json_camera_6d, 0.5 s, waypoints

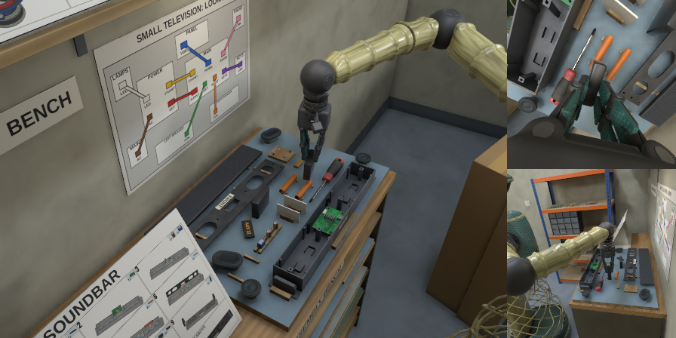R 164 -50 1306, 1 79 62, -95 -18 25, 20. Base. Camera 897, -1 -78 -62
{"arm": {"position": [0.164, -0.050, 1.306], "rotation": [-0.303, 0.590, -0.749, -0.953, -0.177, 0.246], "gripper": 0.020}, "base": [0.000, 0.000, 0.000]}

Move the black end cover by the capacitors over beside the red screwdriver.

{"arm": {"position": [0.184, -0.068, 1.364], "rotation": [-0.303, 0.594, -0.745, -0.953, -0.178, 0.246], "gripper": 0.011}, "base": [0.000, 0.000, 0.000]}
